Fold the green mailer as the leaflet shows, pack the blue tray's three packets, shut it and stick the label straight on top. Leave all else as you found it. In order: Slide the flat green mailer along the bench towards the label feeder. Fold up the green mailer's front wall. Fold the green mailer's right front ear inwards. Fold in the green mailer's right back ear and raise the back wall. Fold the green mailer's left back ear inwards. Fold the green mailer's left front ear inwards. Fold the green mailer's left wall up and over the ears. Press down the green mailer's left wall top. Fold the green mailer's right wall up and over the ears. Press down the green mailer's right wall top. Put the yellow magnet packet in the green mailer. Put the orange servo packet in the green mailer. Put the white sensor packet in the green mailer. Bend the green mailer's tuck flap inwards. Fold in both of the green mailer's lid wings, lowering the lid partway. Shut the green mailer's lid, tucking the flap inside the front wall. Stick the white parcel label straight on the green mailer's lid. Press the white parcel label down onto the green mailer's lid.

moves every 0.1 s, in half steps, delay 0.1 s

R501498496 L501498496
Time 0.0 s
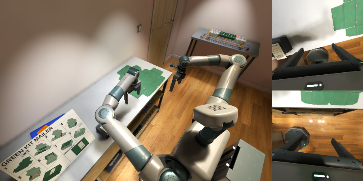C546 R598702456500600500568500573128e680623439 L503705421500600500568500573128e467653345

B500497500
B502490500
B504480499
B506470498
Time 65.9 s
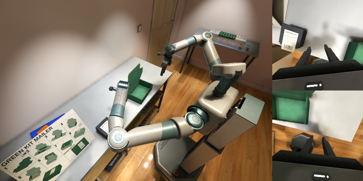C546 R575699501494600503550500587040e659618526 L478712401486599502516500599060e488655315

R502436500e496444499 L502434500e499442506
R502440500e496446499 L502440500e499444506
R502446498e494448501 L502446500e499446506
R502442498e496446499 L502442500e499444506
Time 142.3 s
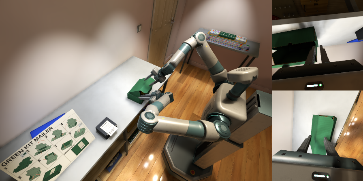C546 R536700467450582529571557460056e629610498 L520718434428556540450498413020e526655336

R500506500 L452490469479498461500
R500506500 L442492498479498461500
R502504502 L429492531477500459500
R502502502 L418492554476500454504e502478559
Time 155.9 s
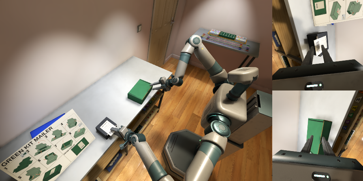C546 R547716468433564538556576469039e623617500 L468726360433557547453418533033e561677258

hold
hold
L506516499
L506510499
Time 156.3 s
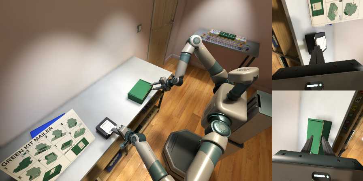C546 R548716469433564538556577469039e623617500 L468723361432555548455416532000e561677258

L506498499
L504482499
L504464501
Re498502500 L502444502e493482507
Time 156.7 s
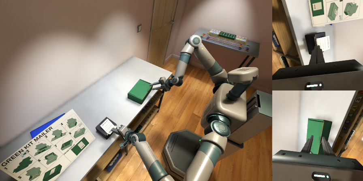C546 R547716469433565538557576469039e623617500 L468722360433557548454418533000e561677258

L499432506
L497416508
L495406505
L497424504
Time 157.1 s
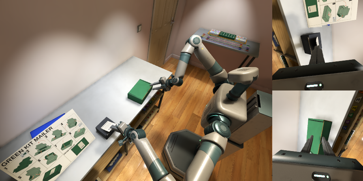C546 R547716469433564538556576469039e623617500 L467711361433557548453418533000e560674258

L500454502
hold
hold
hold
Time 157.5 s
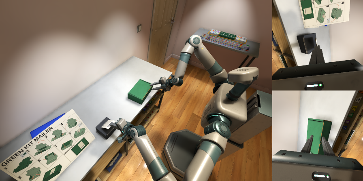C546 R547716469433564538556576469039e623617500 L467704361433558548453418533000e560672259

R478500527488502480500 L525496542500498500500
R453500554479502461500e533486523 L548496583
R432496574471502448500 L566496615500496500500
R426494573467500447496e508524531 L567498620e441480567
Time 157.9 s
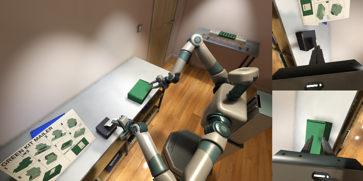C546 R543717474443575535566566464039e626616502 L471704369433558547453418533000e557672261

R427492565466498449500e483558536 L564498613e440478571
R432494560468498451500 L561498605500498500500e442480575
R440496559470498454497 L560498599e446482576
R449498552473498458500 L553498590500498500500
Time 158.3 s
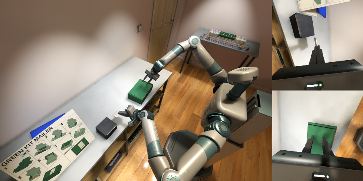C546 R531716485469593519581537454032e625622507 L480704387432558546452418532000e548669272

R456500547476498465500 L546496579
R458496543480500467500 L543496572500498500500
R465496536483500474496 L547496575
R479498521490500483500 L556498594500496500500
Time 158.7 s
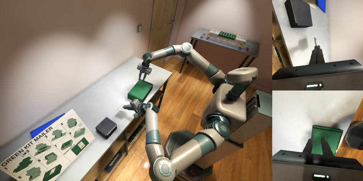C546 R522716493490599506587512451028e615636505 L488704400432558545452418532000e540666284

L566498612e445482628
R501498506 L572498626500496502500e445478646
L576496629e453476655
L576498629500496500500e462482665
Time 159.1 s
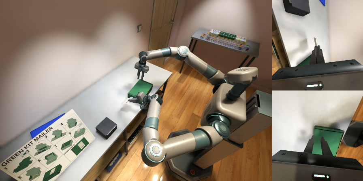C546 R520716495496600503587505451028e609641500 L497704418431558543451418531000e532664302

L574498629e472488666
L574498629502496500500e484488671
L576498629502496500500
L576498629
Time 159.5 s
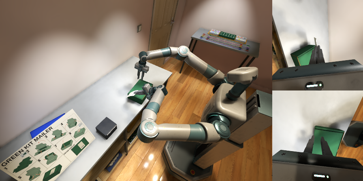C546 R520716495496600503587505451028e608641500 L509704440430558542450418529000e526660329

L576498629500496500500
L572498628
L567500624e533496652
L554504612
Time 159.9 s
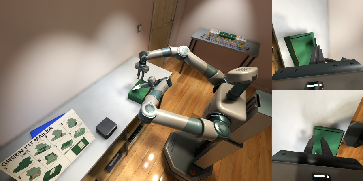C546 R520716495496600503587505451028e609641500 L520704461429558540450418528000e527659356

L541510588
L525522554
L517534522
L518544500
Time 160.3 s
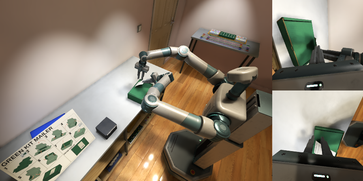C546 R520716495495600503587505451028e609641500 L527708475429558540450418528000e532660375

R500504482 L524548489
R499520447 L526550485
R496534419 L526550485
R495540413 L520552486
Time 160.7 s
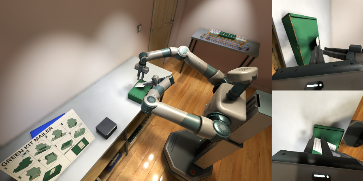C546 R520718491495600503587505451028e608641500 L530715474429557540450418528000e532664376

R495540427 L515548490500498500500
R498540453 L509534493
R501536478 L506514497
R503524492 L504498499
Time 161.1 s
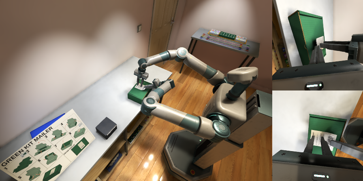C546 R519725480496600503587505451028e605643496 L532722472429557540450418528000e532670377

L504490501
hold
hold
L502490500502500502513
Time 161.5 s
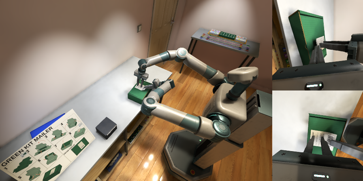C546 R519725480496600503587505451028e605644496 L532723472429558540449419528000e532670378

hold
R500512498
hold
L506496497
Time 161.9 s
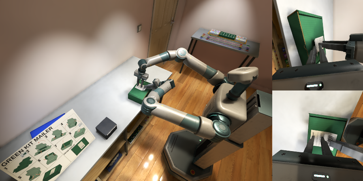C546 R519726479496600503587505451028e604644496 L533722472428557540450418528013e532670378

L515496492
L526494485
L535490478
L530482468498500498506
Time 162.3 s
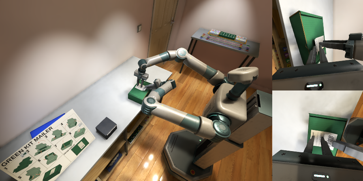C546 R519726479496600503587505451028e604644496 L535721471428557540450418528013e532670378

L512474453495500493500
R500506498 L488464434492500487511
R500492498 L467454413490500483500e471454395
R515482490 L455446397489500478510e472454375
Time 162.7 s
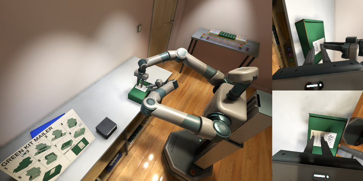C546 R519726479496600503587505451028e604644496 L536716461432562538446422531026e530665369

R550480470e530460520 L448442388487500476500e476452360
R574488457500500502500e541450530 L451440385485500474513
R565510466 L450438387485500474500
R539526483 L458444402487500478514
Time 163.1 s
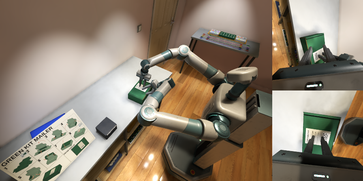C546 R526724475495600503587506451028e608639498 L528708445440573534437431535049e527659352

R513526496 L470464436
L484484470
hold
R502502500 L500500500500500500507
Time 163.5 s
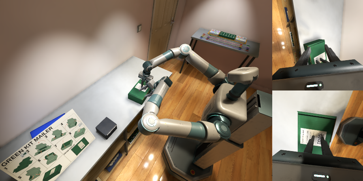C546 R529726474495600503587506451028e610637500 L523702435446579531431438539062e527655337

R502484500
R504460501
R506434501
R513422506 L504496499
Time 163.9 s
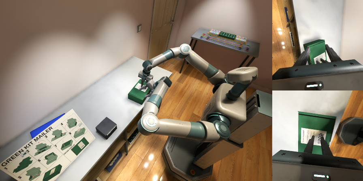C546 R529722474496600503587505451028e611635500 L523703435446579531431438538069e527655336

R520434515
R534452535
R549464561
R566470581500500500509e563482559
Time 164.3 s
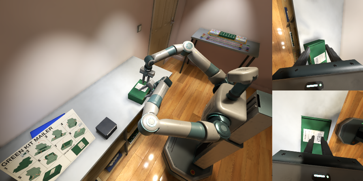C546 R533713478495600503587506451028e617630504 L523702434446579531431438538069e527655336

R576470595e574482566
R582470599500500500532e580484567
R582472599e580490565
R571476588e570496553
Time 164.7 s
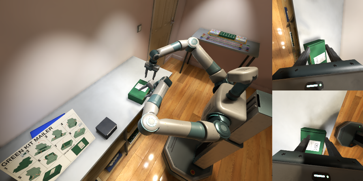C546 R544708492495600503587506451070e627627512 L523702435446579531431438538069e527655336

R549484557
R525492527
R509496507500500498500
R502498500
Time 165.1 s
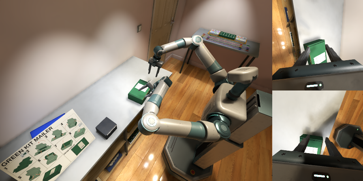C546 R551706502495600503587506451070e637626520 L523702435446579531431438538069e527655336

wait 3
L502498498
L503498496
hold
hold
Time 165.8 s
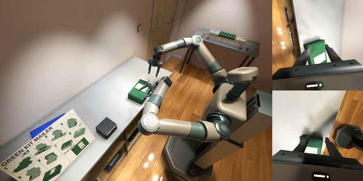C546 R551706502496600503587505451070e637626520 L523702435446579531431438538069e527655336

hold
hold
hold
hold
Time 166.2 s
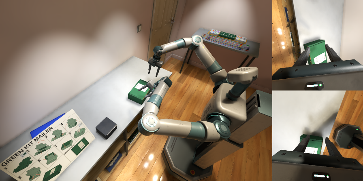C546 R551706502496600503587505451070e637626520 L523702434446579531431438538069e527655336

hold
hold
hold
hold
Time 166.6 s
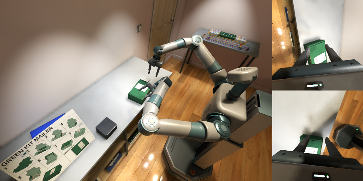C546 R551706502496600503587505451070e637626520 L523702434446579531431438538069e527655336

done
